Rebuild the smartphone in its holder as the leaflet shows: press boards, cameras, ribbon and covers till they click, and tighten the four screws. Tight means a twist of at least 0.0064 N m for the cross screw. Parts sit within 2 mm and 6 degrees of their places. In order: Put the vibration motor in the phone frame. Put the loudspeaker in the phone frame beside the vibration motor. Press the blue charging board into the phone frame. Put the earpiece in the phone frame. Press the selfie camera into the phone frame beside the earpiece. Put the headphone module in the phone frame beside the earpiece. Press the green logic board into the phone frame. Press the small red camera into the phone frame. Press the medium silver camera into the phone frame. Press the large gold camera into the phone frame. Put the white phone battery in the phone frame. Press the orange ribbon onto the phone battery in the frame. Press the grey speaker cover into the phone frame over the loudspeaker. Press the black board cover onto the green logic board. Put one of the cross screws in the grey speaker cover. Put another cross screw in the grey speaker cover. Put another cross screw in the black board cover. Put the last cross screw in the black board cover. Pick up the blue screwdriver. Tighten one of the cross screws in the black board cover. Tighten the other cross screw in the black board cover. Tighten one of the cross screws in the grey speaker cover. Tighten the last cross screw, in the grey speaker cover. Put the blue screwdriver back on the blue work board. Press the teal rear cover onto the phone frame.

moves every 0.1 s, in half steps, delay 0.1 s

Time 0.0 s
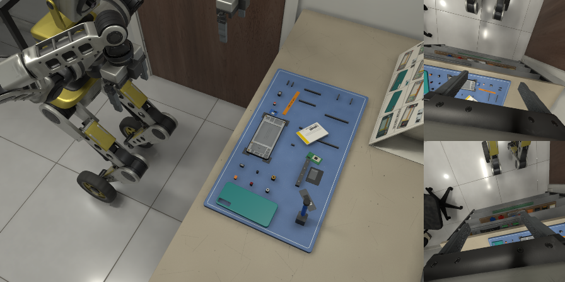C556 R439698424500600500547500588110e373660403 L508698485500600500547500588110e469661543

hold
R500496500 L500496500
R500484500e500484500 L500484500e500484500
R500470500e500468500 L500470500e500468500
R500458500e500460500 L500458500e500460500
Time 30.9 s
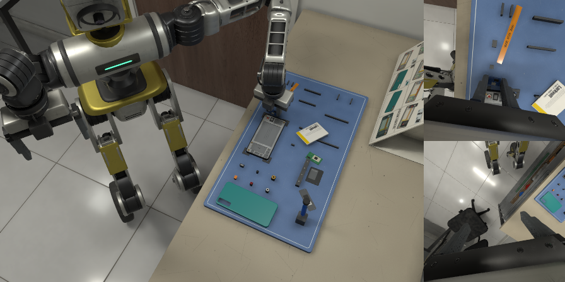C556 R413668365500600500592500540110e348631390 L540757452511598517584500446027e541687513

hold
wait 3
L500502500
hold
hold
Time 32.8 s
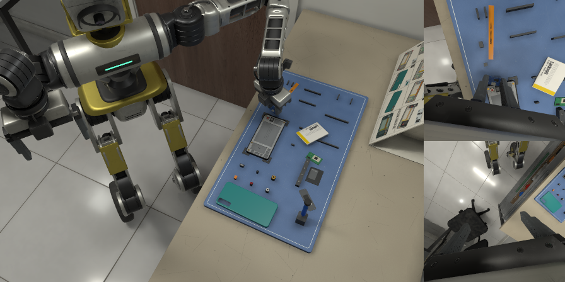C556 R413668365500600500592500540110e348631390 L540752450517598511556500417026e540688514

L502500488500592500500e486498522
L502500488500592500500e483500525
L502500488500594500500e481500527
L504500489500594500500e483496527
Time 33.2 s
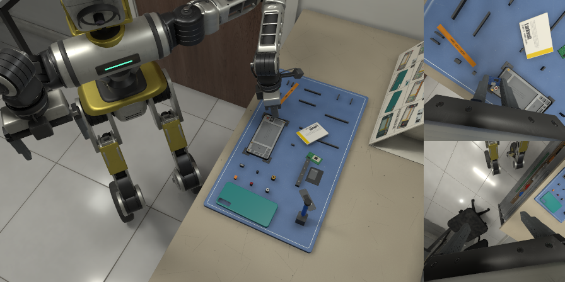C556 R413668365500600500592500540110e348631390 L540752447520598498488500401026e537687519

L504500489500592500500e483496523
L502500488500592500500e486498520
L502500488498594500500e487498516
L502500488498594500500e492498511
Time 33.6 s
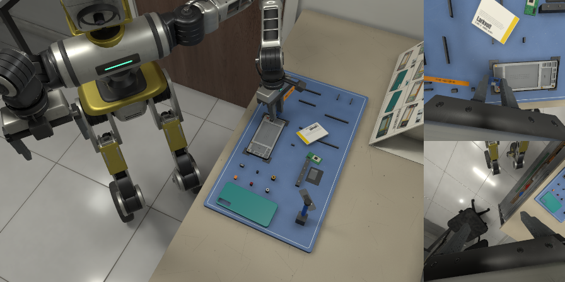C556 R413668365500600500592500540110e348631390 L541752444513598485426500433026e533687523

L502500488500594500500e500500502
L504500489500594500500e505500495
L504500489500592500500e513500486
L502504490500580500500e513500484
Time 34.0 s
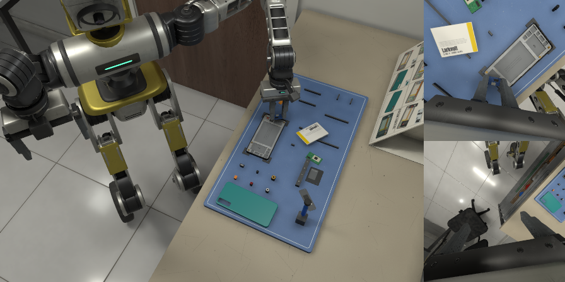C556 R413668365500600500592500540110e348631390 L542752442500598480400499498026e533687524

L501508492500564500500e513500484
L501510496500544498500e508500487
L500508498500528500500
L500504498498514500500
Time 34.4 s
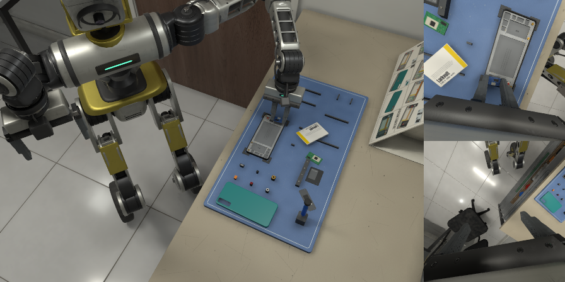C556 R413668365500600500592500540110e348631390 L542754440492598482409500541026e536687521

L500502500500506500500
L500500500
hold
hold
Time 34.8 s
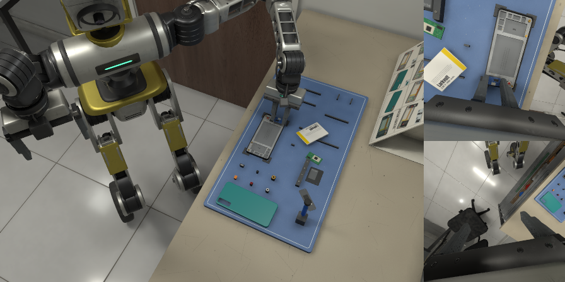C556 R413668365500600500592500540110e348631390 L542754440490598482411500545026e536687520

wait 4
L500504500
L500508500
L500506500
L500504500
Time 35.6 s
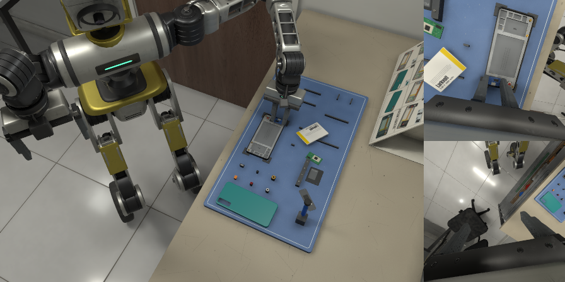C556 R413668365500600500592500540110e348631390 L542755440490598482411500545026e536687520

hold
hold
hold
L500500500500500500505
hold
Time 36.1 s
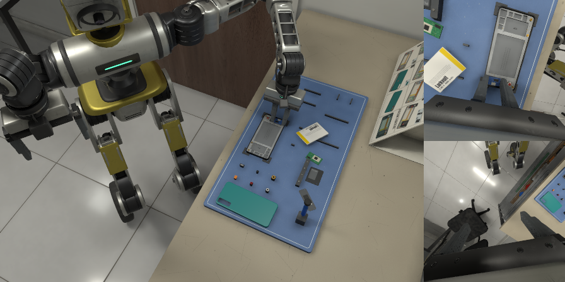C556 R413668365500600500592500540110e348631390 L542755440491598482411500545026e536687520

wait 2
L500498500
L500496500
L500496500505500497500
L500498500516500491500
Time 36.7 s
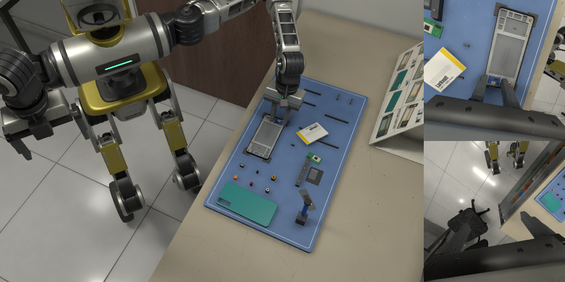C556 R413668365500600500592500540110e348631390 L542755440491598482411500545031e536687520

L502502500523500488500
L502502500525500488500
L500502502518500491500
hold
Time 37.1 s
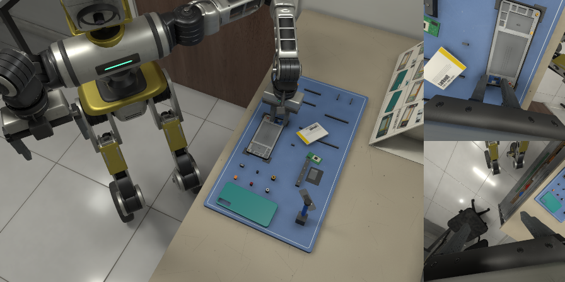C556 R413668365500600500592500540110e348631390 L542755440498600497411500545031e541686513

L500500500502500498500
hold
L500500500500500500469
hold
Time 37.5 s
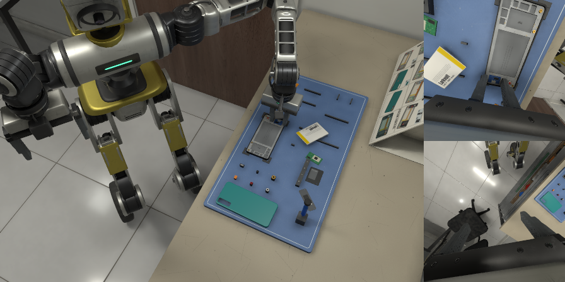C556 R413668365500600500592500540110e348631390 L542755440500600501411500545031e542687511

hold
hold
L500502500
L500506500
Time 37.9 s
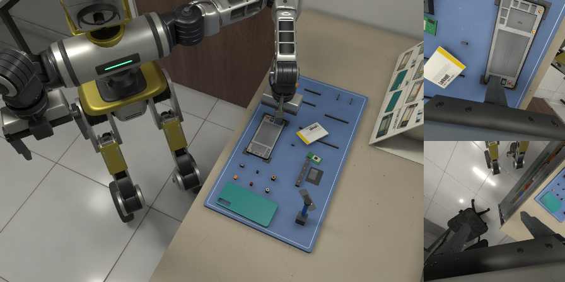C556 R413668365500600500592500540110e348631390 L542755440500600500411500545000e542686511

L500510500
L500512500
L500510500
L500512500
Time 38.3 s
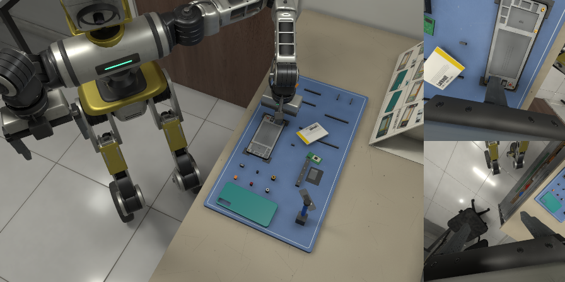C556 R413668365500600500592500540110e348631390 L542756440500600500411500545000e542686511

hold
L500512500
hold
hold
hold
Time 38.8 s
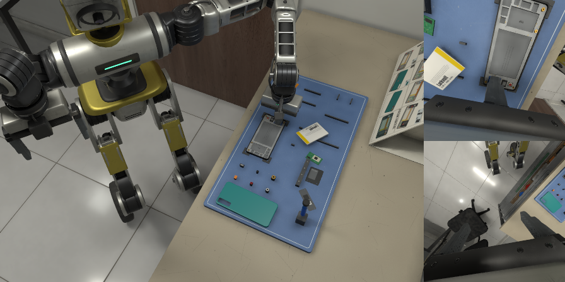C556 R413668365500600500592500540110e348631390 L542757440500600500411500545000e542686511

hold
L500494502
L498480498502500500523
L485476481500500500500
